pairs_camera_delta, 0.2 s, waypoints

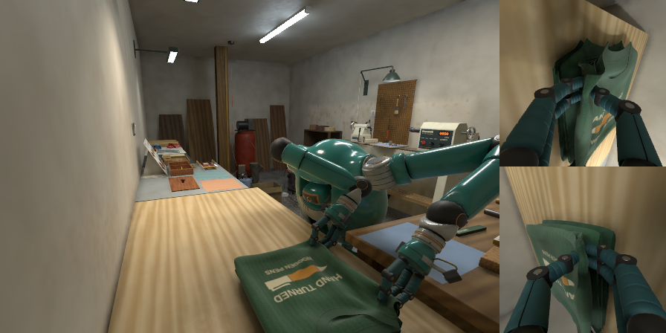R 211 246 762, -64 77 -9, 68 61 40, 4, tips 0 -11 145, 12 9 146, -12 10 146. L 307 295 535, -63 77 -9, -68 -61 -41, 3, tips 0 15 146, 12 -5 147, -12 -6 146. Base. Camera 474, 0 -98 -21

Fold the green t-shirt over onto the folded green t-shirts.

R: position x=+2 y=+1 z=+1 rotation rx=-0.2 ry=-0.2 rz=+0.9 grip=-4 thumb thumb_x=+0 thumb_y=+24 thumb_z=-13 index index_x=+0 index_y=-18 index_z=-9 middle middle_x=+0 middle_y=-19 middle_z=-9 | L: position x=+1 y=+1 z=+1 rotation rx=-0.2 ry=-0.2 rz=+0.8 grip=-3 thumb thumb_x=+0 thumb_y=-26 thumb_z=-14 index index_x=+0 index_y=+21 index_z=-11 middle middle_x=+0 middle_y=+18 middle_z=-10
